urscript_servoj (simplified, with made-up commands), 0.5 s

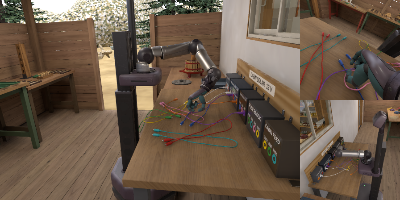R joints -16 83 -68 92 38 63 125, 386 -315 861, 5 -34 -94, -99 -13 0, 8, tips 17 30 106, 18 63 108, 6 43 74, -10 40 66, -22 39 59. Torso joints 725. Base. Camera 322 -1428 1309, -16 93 -32, 99 15 -5
servoj([-0.2801, 1.4510, -1.1896, 1.6123, 0.6684, 1.1001, 2.1830])
rq_move(234)
set_thumb([0.017, 0.030, 0.106])
set_index([0.018, 0.063, 0.108])
set_middle([0.006, 0.043, 0.074])
set_ring([-0.010, 0.040, 0.066])
set_little([-0.022, 0.039, 0.059])
set_torso([0.725])
set_base([0.000, 0.000, 0.0000])

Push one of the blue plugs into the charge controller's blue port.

servoj([-0.1086, 1.5191, -1.1455, 1.5702, 0.7531, 1.2829, 2.4327])
rq_move(233)
set_index([0.018, 0.064, 0.108])
set_little([-0.021, 0.039, 0.059])
